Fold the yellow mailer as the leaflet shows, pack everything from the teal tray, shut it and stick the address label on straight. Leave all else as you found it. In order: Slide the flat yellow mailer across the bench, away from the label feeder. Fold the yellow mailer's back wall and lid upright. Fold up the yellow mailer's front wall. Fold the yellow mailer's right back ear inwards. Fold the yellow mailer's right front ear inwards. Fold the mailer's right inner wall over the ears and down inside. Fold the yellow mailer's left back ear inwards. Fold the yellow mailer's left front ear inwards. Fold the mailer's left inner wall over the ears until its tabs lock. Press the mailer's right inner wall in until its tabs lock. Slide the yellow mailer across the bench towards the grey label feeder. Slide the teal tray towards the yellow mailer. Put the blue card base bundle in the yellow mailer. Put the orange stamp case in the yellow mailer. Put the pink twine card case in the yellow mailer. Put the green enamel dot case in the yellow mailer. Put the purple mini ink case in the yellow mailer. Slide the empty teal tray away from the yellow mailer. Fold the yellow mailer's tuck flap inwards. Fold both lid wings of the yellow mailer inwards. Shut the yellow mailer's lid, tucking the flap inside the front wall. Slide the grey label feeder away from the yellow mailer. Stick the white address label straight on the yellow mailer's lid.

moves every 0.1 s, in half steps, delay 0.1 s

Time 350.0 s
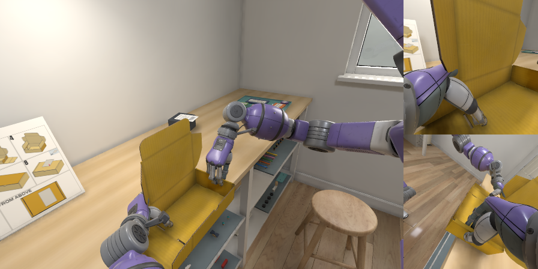C527 R512614388500600500441500419014t515532624i523561626m506561625r490540566e593585401 L464624366534577554556529423087t520507622i521404625m504404625r488404622e495602256

R499520502
R499526502
R497524501
R499524502
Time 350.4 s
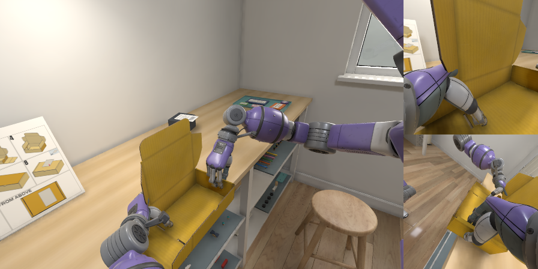C527 R512618388500600500441500419014t515532624i523561626m506561625r490540566e594586400 L464624366534577554556529423087t520507622i521404625m504404625r488404622e495602256

R499524502
R499520502
R497514501
R499516502r500500502
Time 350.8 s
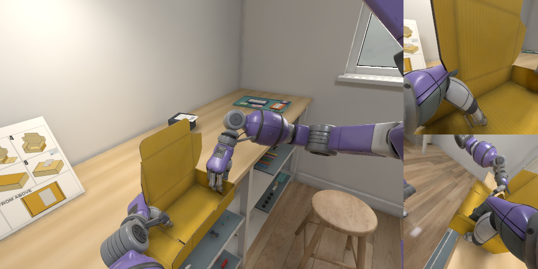C527 R512621388500600500441500419014t515532624i523561626m506561625r490540564e594587399 L464624366534577554556529423087t520507622i521404625m504404625r488404622e495602256

R500520504
R500522504
R502526505
R502528505
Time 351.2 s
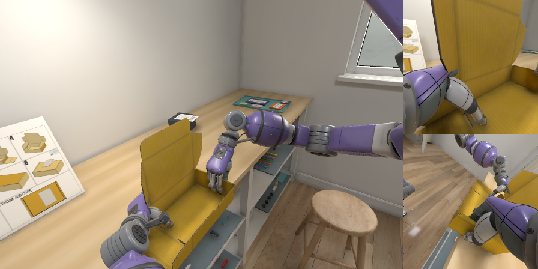C527 R512622388498600501441499419014t515532624i523561626m506561625r490540562e594588399 L464624365534577554556529423087t520506622i521404625m504404625r488404622e495602256

R502530505
R502530505
R504530506r499501507
Rr499501508
Rr499501509
Rr500500509
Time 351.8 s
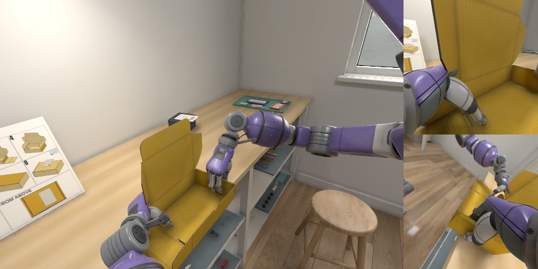C527 R512622388497600501441499419014t515532624i523561626m506561625r490541560e595588399 L464624365534577554556529423087t520506622i521404625m504404625r488404622e495602256

Rr500500510
hold
Rr500500511
Rt500502500i500496499m500498500r500499509
R502534505t500504500i500494499m500495500r500500506
R502536505r500500504
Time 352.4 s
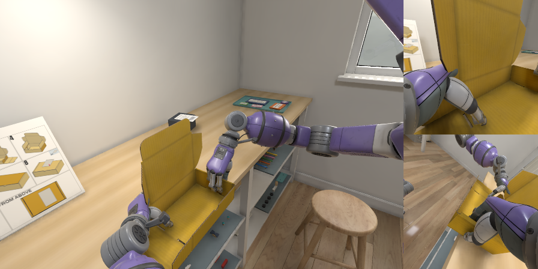C527 R512622388496600501441499419012t515533624i523560625m506560625r490540562e595588399 L464624365534577554556529423087t520506622i521404625m504404625r488404622e495602256

R504536506t500502500i500496500m500495500
R504536506t500499500i500501500m500495500
R506538507t500504499i500499500m500499500
R506540507t501513496i499495498m499496497r500500504
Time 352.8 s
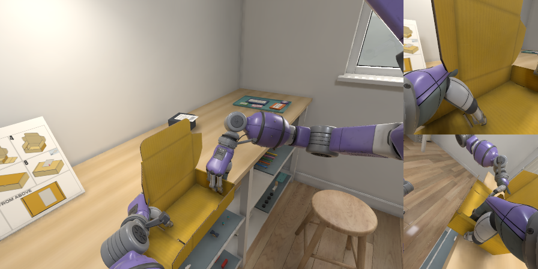C527 R511622388496600502441499419009t515532625i523557625m507556626r490541559e595588399 L464624365534577554556529423086t520506622i521404625m504404625r488404622e495602256

Rt502522492i498491496m499492495r500500502
Rt502524491i498490496m499491495r500501500
Rr501500500
R507536509r500499500
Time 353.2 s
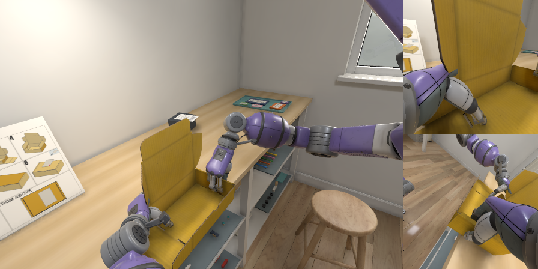C527 R511623388497600502442500419005t515534624i523554624m506554624r489544557e595589399 L464624365534577554556529423087t520506622i521404625m504404625r488404622e495602256

Rr500499500
hold
hold
R503518503496502498500t501512496i499496498m500496498r500499500
R500504500498500499500t500499500i500499500m500499500r500500501
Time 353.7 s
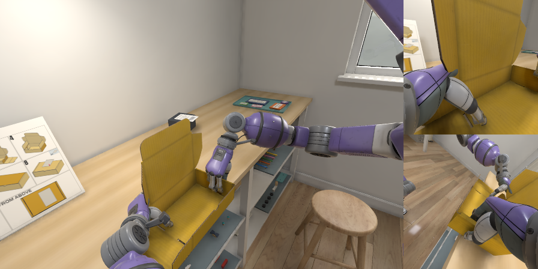C527 R511623388498600502442501419005t515534624i523554624m506554624r489544556e594588399 L464624365534577554556529423086t520506622i521404625m504404625r488404622e495602256

R498498499i500501500m500501500
R500492500t500498500i500501500m500501500
R502468505t500499500i500502500m500502500e502482510
R502442510496506498500t500498500i500503500m500503500
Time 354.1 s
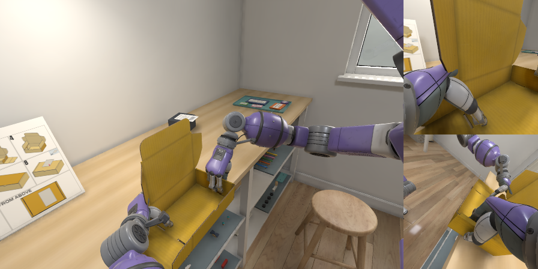C527 R512622388498600502442501418009t515531625i523556625m506556624r489544557e594588399 L464624366534577554556529423088t520507622i521404625m504404625r488404622e495602256

R491436505494518498500t500493500i500510500m500511500r500498503
R474448495497532497500t500488500i501518500m500518500r500498504
R455470483499546497500t500484500i500520500m500521500r500499505
R444490474498556499500t500485500i500517501m500517501r501499505
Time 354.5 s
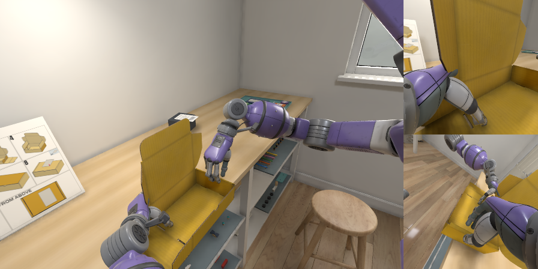C527 R510610388500600500432500426026t515525625i523566625m506566625r489542560e593583401 L464624366534577554556529423088t520507622i521404625m504404625r488404622e495602256

R438506472499560502500r501499504
R442518473500556500500r500498503
R458542480500540500500r500499502
R476564490500520500500
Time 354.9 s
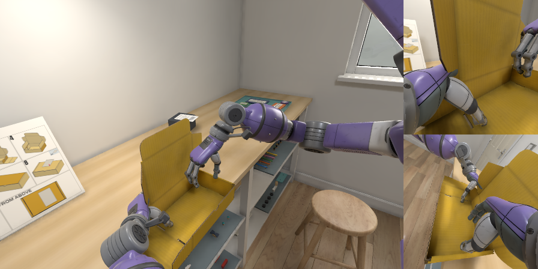C527 R498610382501600499409500459057t515511625i523582626m506583625r490541565e588585399 L464624366534577554556529423088t520507622i521404625m504404625r488404622e495602256

R493578497
R497576501501502503500
R499558502
R499534502 L510534502
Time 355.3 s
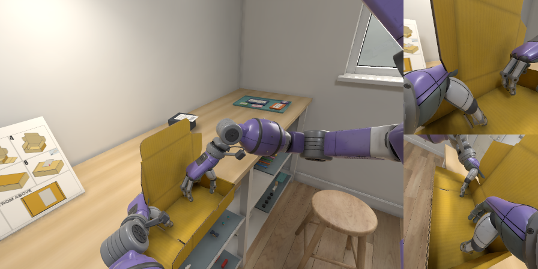C527 R495625381500600500405500468058t515510625i523583626m506583626r490540566e589592395 L464624366534577554556529423088t520507622i521404625m504404625r488404622e495602256

R499522502 L507524505503496503500
R501526503 L503512508503494503500
Rt500501500i501501499 L500500511503492503500
Rt500502500m501501500 L495490507503492503500
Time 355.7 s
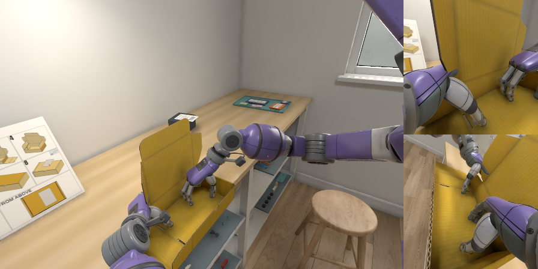C527 R495627381499600500405499468058t515509624i523582626m506582625r490540566e589593394 L464624366534577554557529423088t518508622i521404625m504404625r488404622e495602256

R504526502 L481482488
Rt500503500i500502500 L468480467t499497501
L462482456497494501500t502493503
Rt499504501m500501501 L466488453493490497500t503491504
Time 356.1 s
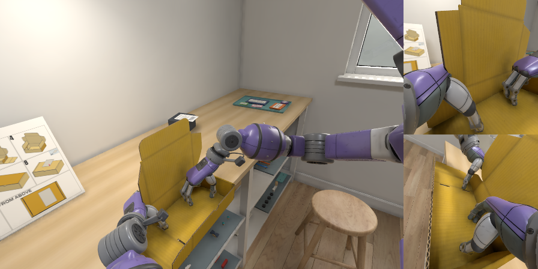C527 R495627381500600500405500468059t515509624i524583625m507583625r490540566e589593394 L461620363531577556559531425093t511512620i521404625m504404625r488404622e494601253

L475494452481482490500t502493503
L484500452469474485500t499496501
Rt499504500i500500501 L487504453462466482500t501498501
Ri500499500m500502501 L488506456462466482500
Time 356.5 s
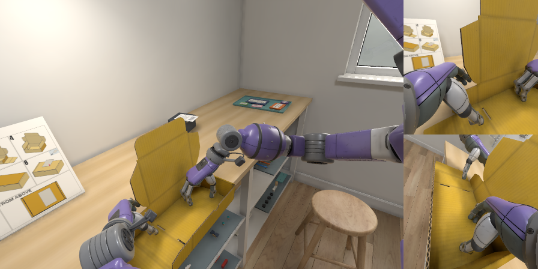C527 R495627381500600500405500468059t515509625i524584625m507583625r490540566e589592395 L455619353529582550569518430084t513503624i521404625m504404625r488403622e492597246

Rt500505500i500497500m500499500 L490502472474478489500t502500500
Rt500510500i499494500m500496500r500500497
Rt500514499i499493500m500494499
Rt500512500i499495500m500495500r500500497
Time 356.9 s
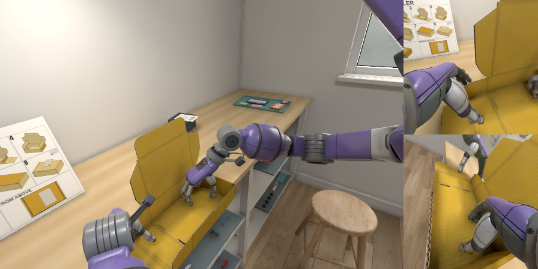C527 R495627381500600500405500468058t515509624i524583625m507582625r490540566e589592394 L454619346529587539581500441083t515502624i521404625m504404625r488403622e490594245

Rt500510500i500496500m500499500r500500497
R502526501t500508500i500497500m500502501r500500497
Rt500506500i500498500m500503500r500500497 L498504504
Rt500505500r500501498
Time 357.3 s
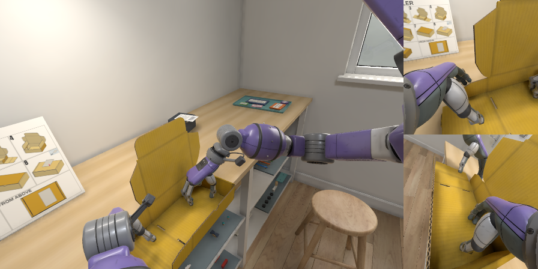C527 R495627381500600500405500468056t515510624i524582625m507578625r490541561e589592394 L454619346529588539581500441083t515502624i521404625m504404625r488403622e490594246

Rt500504500i500499500m500503500r500501500 L499504502
Rr500500501
Rt500504500r500500502
Rr500499502
Rt500503500i500501500r500500503 L509502493t500494500i500505500m500505500r500504500
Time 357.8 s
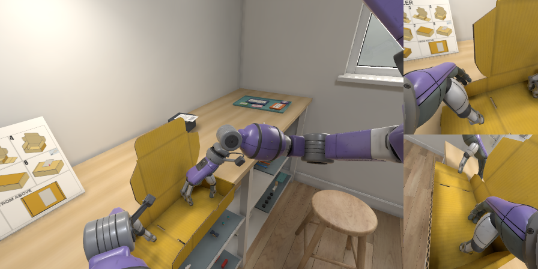C527 R495627381500600500405500468057t515509624i524582625m507581625r490541561e589592394 L454620346529588539581500441083t515502624i521404625m504404625r488403622e490594246

L530498480497498501500
Rr500500502 L546496474495498502500i500505500m500505500r500505500
L556496480495500502500t500499500i500501500m499500500r500506500
L558498496496500505500t500489501i500507501m500502500
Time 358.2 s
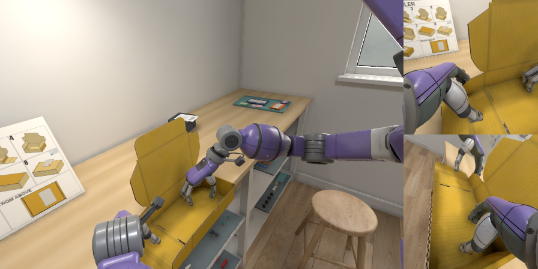C527 R495627381500600500405500468057t515509624i524582625m507581625r490541564e589592394 L461619342527589537581500442073t515497624i521408625m504409625r488408622e492595239

L561500511499496508500t501476499i500515501m500506500r500504500
L556504526499494513500t502464495i500522500m500510499e511518511
L549506538499494517500t500507499i500499499m500501500r500499500
L535506550500496520500i501491499
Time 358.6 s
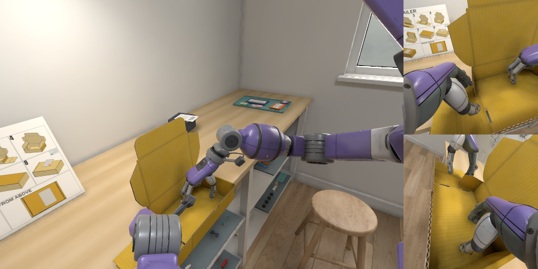C527 R495627381500600500405500468057t515509624i524582625m507581625r490541564e589592394 L472619343521591537583504444043t516475624i521420626m504415625r488413622e494597240

Rm500502501 L528508557500494522500t499524502i501485499
L513508562498494519500i501491499
L498508562498496514500i501494499
L491492546498498510500
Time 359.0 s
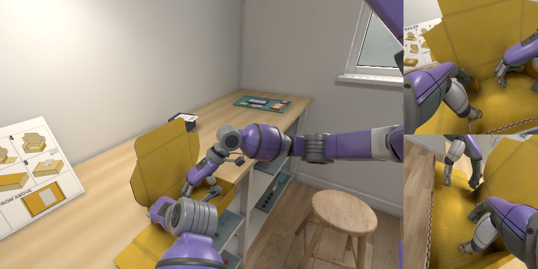C527 R495627381500600500405500468057t515509624i524582625m507581625r490541564e589592394 L477620354506593537584516448067t515494625i521410625m504412625r488411622e496603251

L497464512498500504500i500499500
L501446477499502497500
L504448450502504490500i500501501e479474456
L504468428503506482500i500503501e484474426
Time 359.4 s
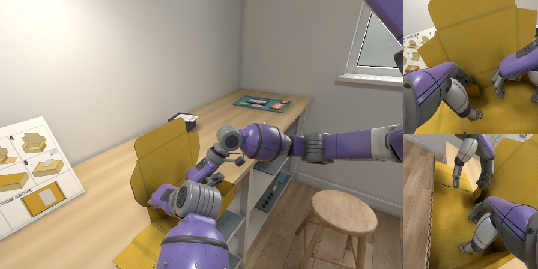C527 R495627381499600500405499468057t515509624i524582625m507581625r490541564e589592394 L477614358502593537583518448069t515494625i521408625m504412625r488411622e495602256

L503488410503508473500i500504501
L499508404504510469500
L496524412504508471500
L490536437502506479500
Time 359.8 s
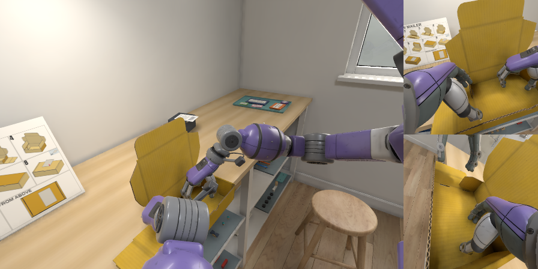C527 R495627381499600500405499468057t515509624i524582625m507581625r490541564e589593395 L479610340519590539583506444068t515494625i521411626m504412625r488411622e493596238

L481548468
L470544500
L461522525497500501500
L459504539495500502500
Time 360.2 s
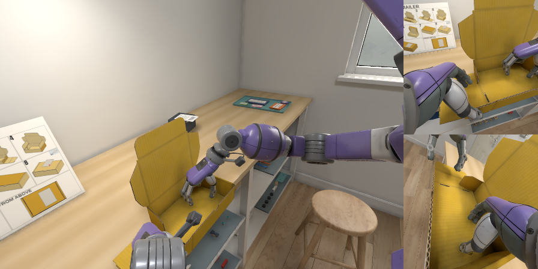C527 R495627381499600500405500468057t515509624i524582625m506581625r490541564e589593394 L476618332528588539581500442068t515495625i521412626m504412625r488411622e496595227

L466498549494500504500
L478496556494500504500
L491496561494500504500t500497500
L507498560494500504500
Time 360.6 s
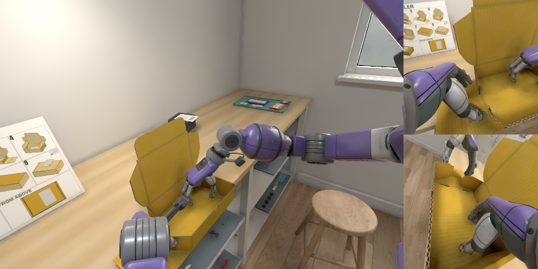C527 R495627381499600500405499468057t515509624i524582625m506581625r490541564e589593394 L469618342527590535581499441069t514496624i521412626m504412625r488411622e493597240

L522500555492498508500t501497500
L535502550490498509500t501495500i500502500m500501500
L546502541488500508500t502489500i500505500m500503500
L557502531491502507500t501489500i500506500
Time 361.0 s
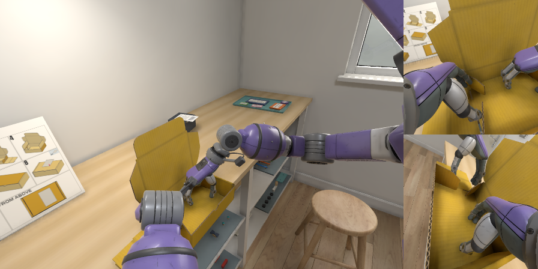C527 R494627381499600500405499468058t516509624i523582625m506581625r490541564e589593395 L473618352522593530582499442065t514493624i521412626m503413625r488411622e492598253

L557504513493500506500t501495500i500503500m500501500e505506519
L539492501497500503500t500502500i500499500
L502470496t500506500i500497500m500499500
L473452493t500506500i500497500m500498500
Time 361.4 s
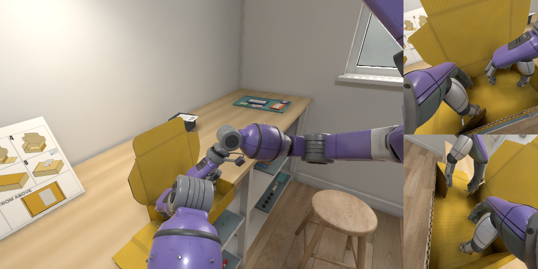C527 R495627381499600500405499468058t516509624i523582625m506581625r490541564e589593394 L483616355519595526581500442054t515485624i521417626m504415625r488411622e492598258

L463446491501502498500t500505500i500498500
L470456494t500507500i500497500m500498500
R497502501500500500500 L499504502500500500500
hold
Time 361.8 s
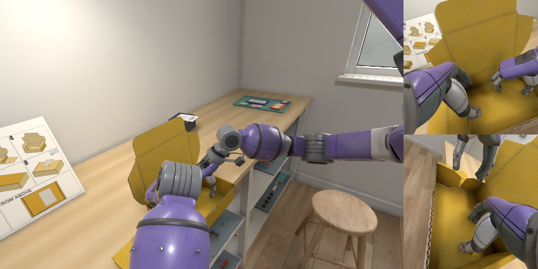C527 R495627381499600500405499468058t516509624i523582625m506581625r490541564e589593394 L478607354519595526581500441062t515491624i521414626m504413625r488411622e489594259

hold
hold
hold
hold
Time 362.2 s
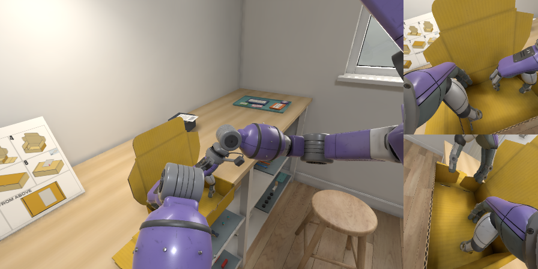C527 R494627381499600500405499468056t515511624i524583625m506582625r490541564e589592394 L479609354519595526581500442067t515494624i521412626m504412625r488411622e490596259

R504516500 L493486497
R509526499499498497500 L488476493
R509528499 L489480495
R507528499
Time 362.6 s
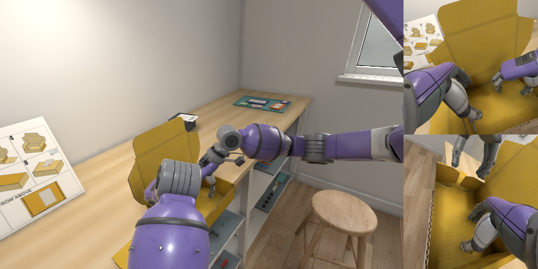C527 R494627381499600500405499468056t515512624i524583625m506583625r490541564e589592394 L477606353519595526581500442067t515494624i521412626m504412625r488411622e489594258

L497500501
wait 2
L499502502t500502500i500497500m500499500r500501500
Lt500508500i501491500m501494500r500516496
Lt500513500i502486500m502488501r501540479
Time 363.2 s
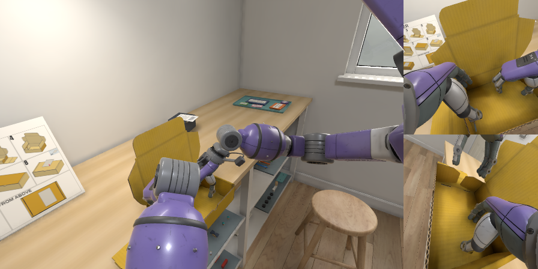C527 R494627381499600500405499468056t515512624i524583625m506583625r490541564e589593394 L477606353519595526581500442069t515495624i521411626m504412625r488412622e489594258

Lt501515499i502486499m502484500r502546455
Lt501511498i502491498m502487499r502529452
Lm501493499r502510467
Lr501501487
